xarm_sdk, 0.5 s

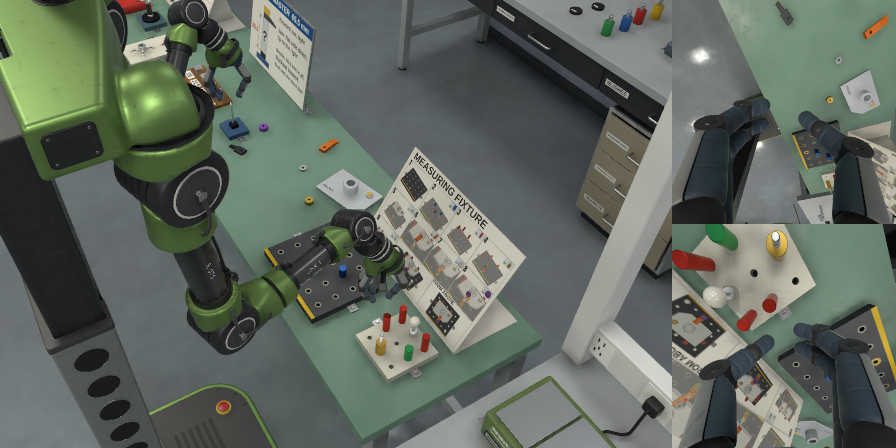R 506 -152 115, -1 0 -100, -87 50 1, 21, tips 0 -19 145, 12 19 146, -12 19 146. L 421 460 330, 0 0 -100, 90 -43 0, 32, tips 0 25 146, 12 -24 147, -12 -24 146. Base. Camera -75 -942 1367, 35 60 -72, 86 -50 0
right.set_servo_cartesian([505.6, -152.1, 114.5, 179.3, -0.2, -119.9])
right.set_gripper_position(142)
right.move_thumb(0.0, -19.5, 145.2)
right.move_index(11.5, 18.8, 146.5)
right.move_middle(-11.5, 18.7, 146.2)
left.set_servo_cartesian([420.7, 459.9, 330.4, 180.0, -0.2, 64.7])
left.set_gripper_position(215)
left.move_thumb(0.0, 25.1, 145.7)
left.move_index(11.5, -23.6, 147.0)
left.move_middle(-11.5, -24.4, 146.4)
base.move(0.0, 0.0, 0.0)

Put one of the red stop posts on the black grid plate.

right.set_servo_cartesian([506.7, -188.6, 62.6, 179.9, -0.3, -119.9])
right.set_gripper_position(141)
right.move_thumb(0.0, -19.2, 145.2)
right.move_index(11.5, 18.2, 146.4)
right.move_middle(-11.5, 18.1, 146.1)
left.set_servo_cartesian([420.8, 459.8, 330.4, 180.0, -0.2, 64.7])
left.set_gripper_position(216)
left.move_thumb(0.0, 25.3, 145.7)
left.move_index(11.5, -23.5, 147.0)
left.move_middle(-11.5, -24.2, 146.4)
base.move(0.0, 0.2, 0.0)
